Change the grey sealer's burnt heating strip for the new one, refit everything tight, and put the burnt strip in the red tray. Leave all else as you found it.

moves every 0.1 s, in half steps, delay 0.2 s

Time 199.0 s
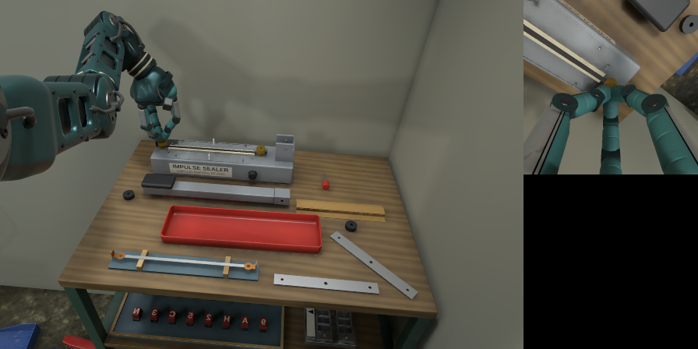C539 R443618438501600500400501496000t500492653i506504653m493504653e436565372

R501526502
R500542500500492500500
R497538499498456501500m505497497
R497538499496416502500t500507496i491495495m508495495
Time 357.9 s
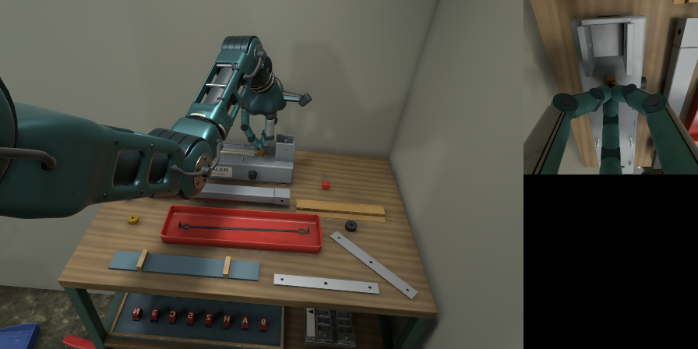C539 R503619434500600501439501421000t500492654i507504653m494503654e470579360

R498532501495620504500
R498528501496616502500t500508496m510494495
R498512501496576502500
R498494501497524499500t500508497
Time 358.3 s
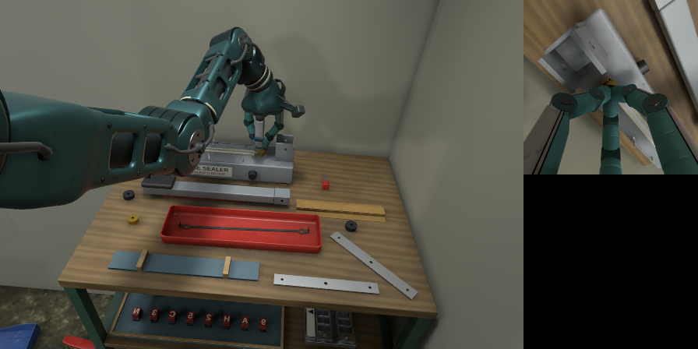C539 R503619434499600502403500474000t500493653i506504653m494503653e468573365

R498490501498458501500
R499492498500406500500
R499496494500382500500
R500500496501386497500
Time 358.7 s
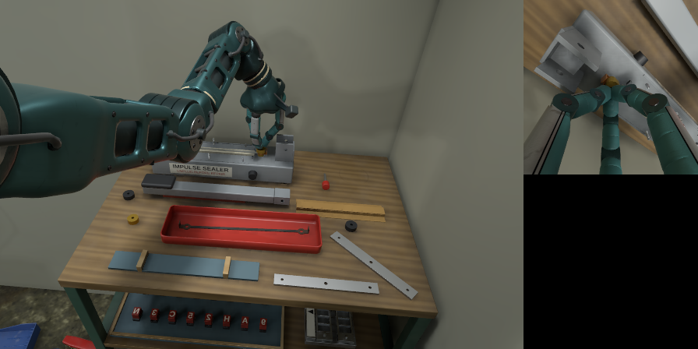C539 R503618434499600500403499474000t500493653i507504653m494504654e468570368

R504520500501426497500
R503538503500478500500
R500532500499544503500
R497532499497596503500
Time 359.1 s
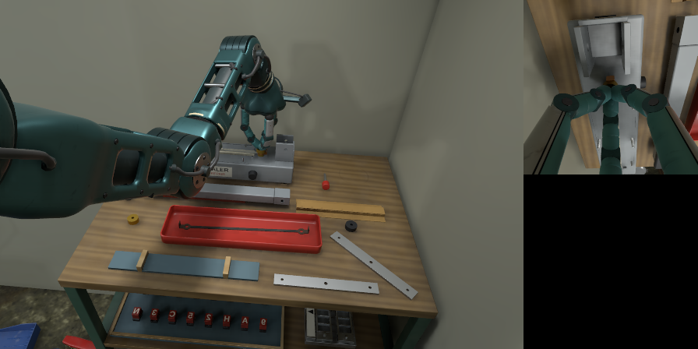C539 R503619434500600501439501421000t500493653i507504653m494503653e470579360

R497532499495620502500
R497530499496618502500
R497512499496578502500
R497494499496524500500
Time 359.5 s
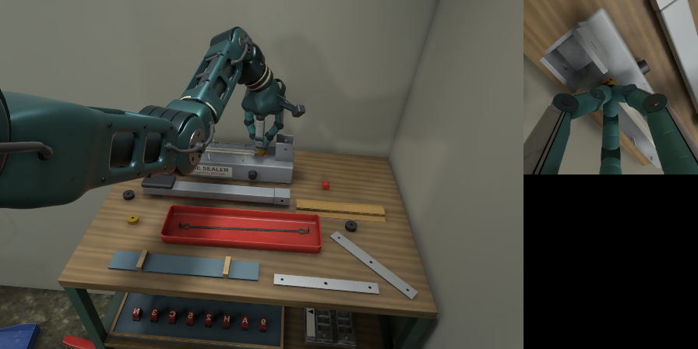C539 R503619434500600502404500473000t500493653i507504653m494503653e468573365

R497492499497458499500
R499492498500408500500
R499496494500384500500
R501498497502386499500
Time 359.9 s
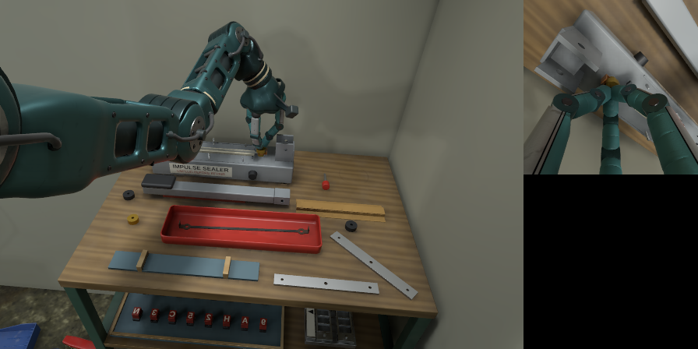C539 R503619434499600500404499474000t500493653i507504653m494504654e468570368

R504520500501426497500
R503538503500478500500
R498532501498544501500
R497532497497596503500
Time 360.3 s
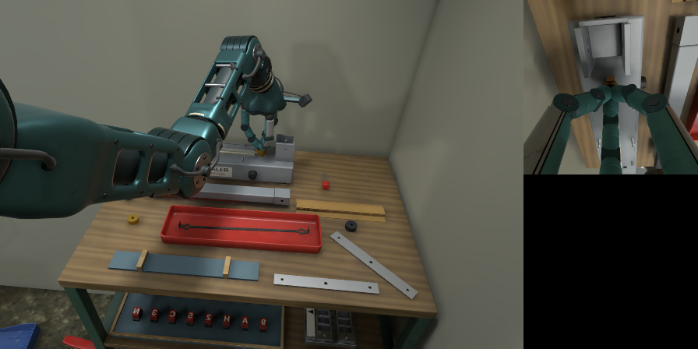C539 R503619434500600501439501421000t500493653i507504653m494503653e470579360

R497532499495620504500
R497530499496616502500
R497512499496576500500
R497494499496524500500
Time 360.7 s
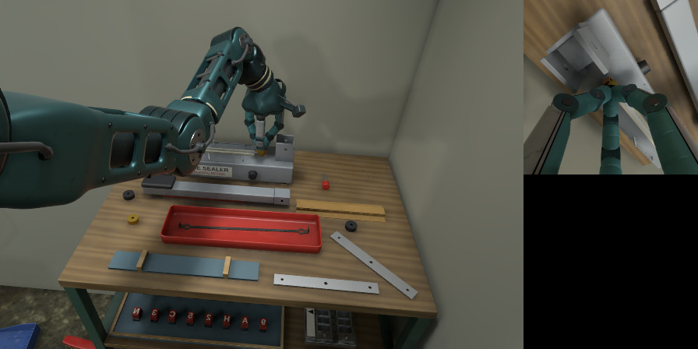C539 R503619434499600502404500474000t500493653i507504653m494503653e468573365

R497492499496460502500
R497492499500408500500
R499496494502384499500
R500498496502386499500
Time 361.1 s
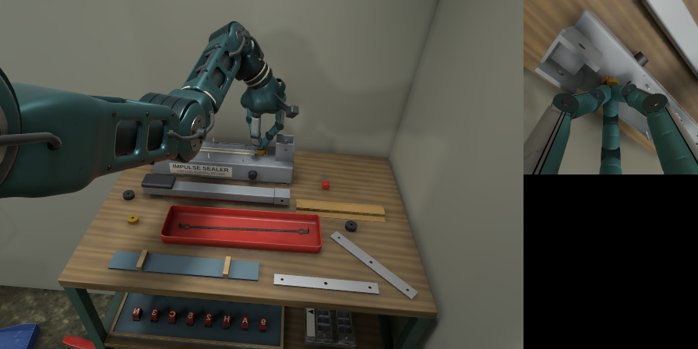C539 R503619435499600500403499474000t500493653i507504653m494504654e468569368

R504520498501426497500
R503538501500478500500
R498532501498544501500
R497532499497596503500
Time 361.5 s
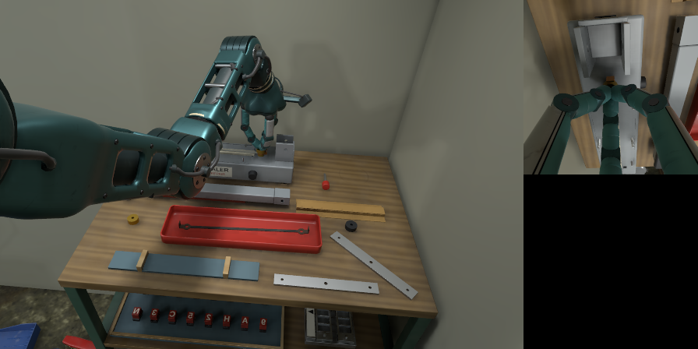C539 R503619434500600501439501421000t500493653i507504653m494503653e470579360

R497532499495620504500
R497530499495616502500
R497512499496578500500
R497494499496526500500
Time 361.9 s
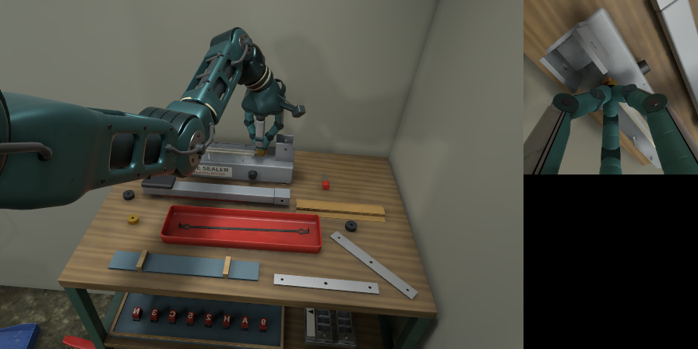C539 R503619434499600502404500473000t500493653i507504653m494503653e468573365

R497492499498460501500
R499492498500408500500
R499496494500382500500
R501498497501384497500
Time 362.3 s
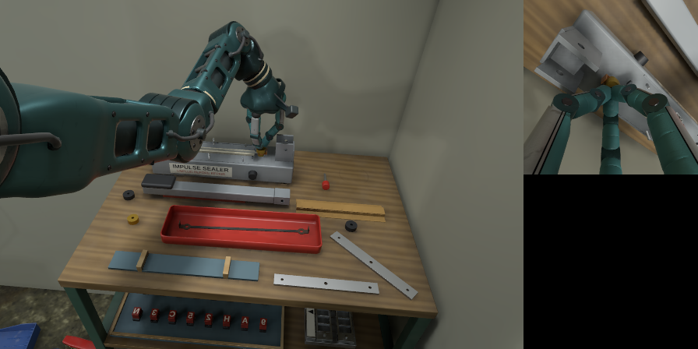C539 R503619434499600501403499474000t500493653i507504653m494504654e468569368

R504520498501426497500
R503538501500480500500
R498532501499544503500
R497532499497594503500
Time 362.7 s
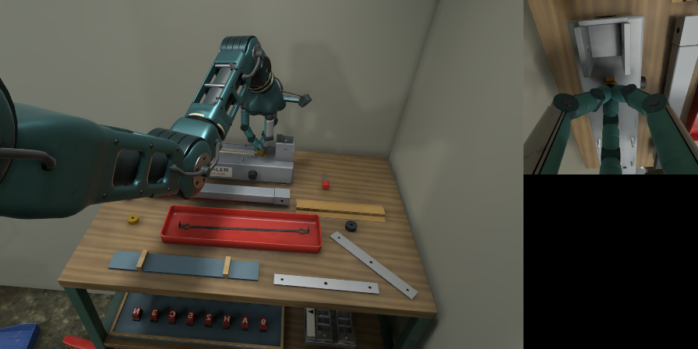C539 R503619434500600501439501421000t500493653i507504653m494503653e470579360

R497532499495620502500
R497530499495618502500
R497512499496578502500
R497494499497524499500
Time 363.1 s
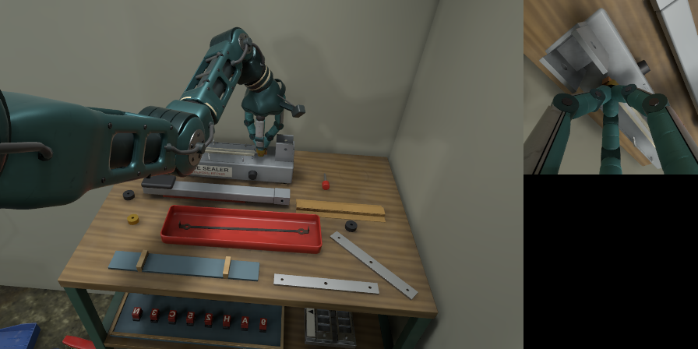C539 R503619434500600502404500474000t500493653i507504653m494503653e468573365

R497492499497458499500
R499492498500408500500
R500496496500384500500
R501500497501386497500
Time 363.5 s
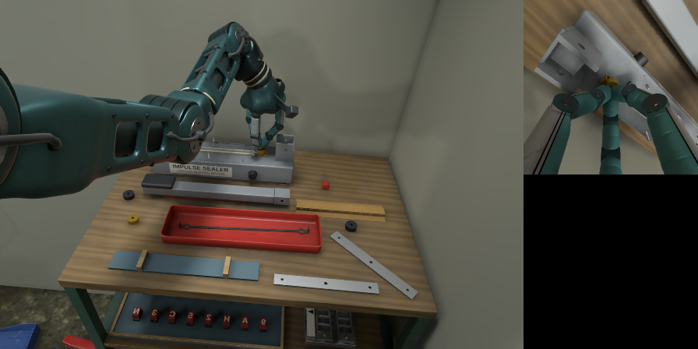C539 R503619434499600500404500474000t500493653i507504653m494504654e468570368

R502520499501426497500
R503538501500480500500
R500532500499544503500
R499532498497594503500
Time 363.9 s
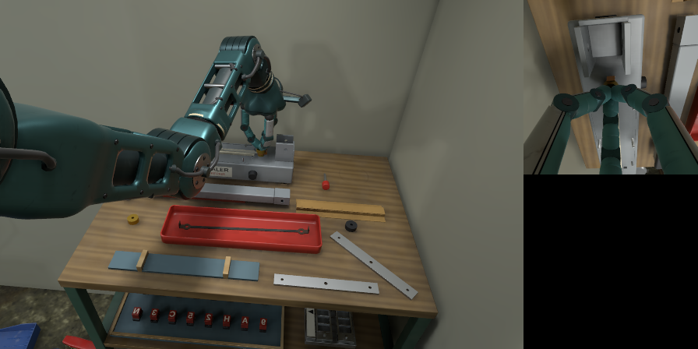C539 R503619434501600501439501421000t500493653i507504653m494503653e470579360

R497532499495620504500
R497530499495618502500
R497512499496578500500
R497494499496524500500
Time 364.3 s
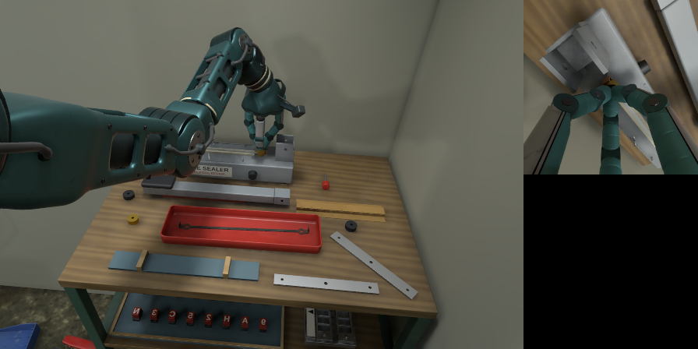C539 R503619434500600502404500474000t500493653i507504653m494503653e468573365

R497492499496458502500
R499492498500408500500
R499496494502382499500
R500496496501384497500
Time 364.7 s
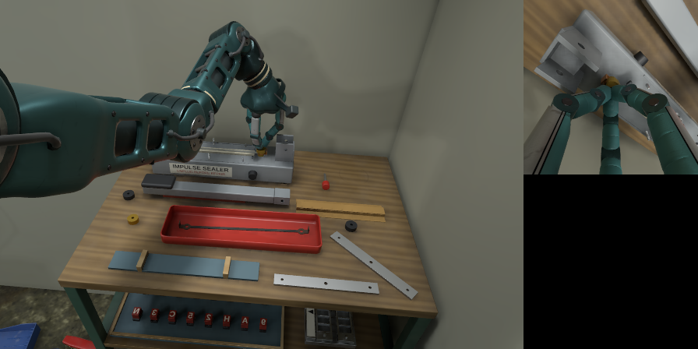C539 R503619435499600500403499474000t500493653i507504653m494504654e468569368

R504500498501426497500
R503502503
hold
Rt500505497i494496496m507496496
